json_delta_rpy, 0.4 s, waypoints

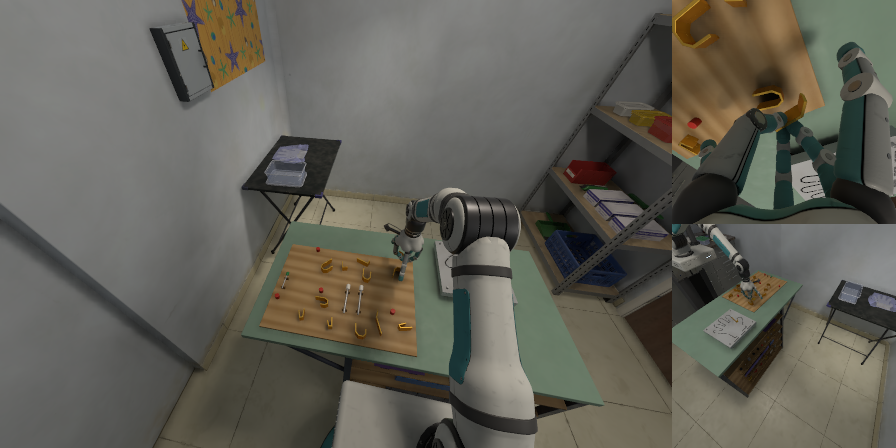R 682 53 920, -1 0 -100, 19 -98 0, 1, tips 0 -7 145, 89 -29 145, 5 7 147, -6 7 146, -100 -33 140. Base. Head 11 44. Camera 24 204 1713, 70 14 -70, 20 -98 0

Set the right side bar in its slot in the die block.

{"arm": {"position": {"x": 51.2, "y": -113.3, "z": -0.5}, "rotation": {"roll": -0.1, "pitch": -0.3, "yaw": -32.0}, "grip": 0.03, "thumb": {"thumb_x": 0.0, "thumb_y": 18.8, "thumb_z": -13.6}, "index": {"index_x": 0.5, "index_y": -0.3, "index_z": -0.4}, "middle": {"middle_x": -11.4, "middle_y": -15.0, "middle_z": -12.8}, "ring": {"ring_x": 11.3, "ring_y": -14.7, "ring_z": -12.8}, "little": {"little_x": 0.1, "little_y": 0.3, "little_z": 0.3}}}
